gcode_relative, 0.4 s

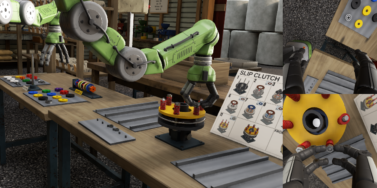R 518 -412 977, 0 0 -100, 61 -79 0, 14, tips 19 -15 130, 18 16 131, -18 13 130, -18 -11 130. L 622 416 1036, 1 0 -100, 100 9 1, 126, tips 19 74 147, 18 -74 147, -18 -74 146, -18 74 147. Base. Camera -482 -799 1250, 83 52 -22, 54 -84 6

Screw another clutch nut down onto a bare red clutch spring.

T1 G91 G1 X1.9 Y-2.1 Z0.3 A0.0 B0.1 C9.8 S15.4
T1 M100 (thumb) 0.0 -2.4 0.8
T1 M100 (index) -1.0 3.1 0.7
T1 M100 (middle) 0.0 -0.3 -1.2
T1 M100 (ring) 0.0 0.3 -1.2
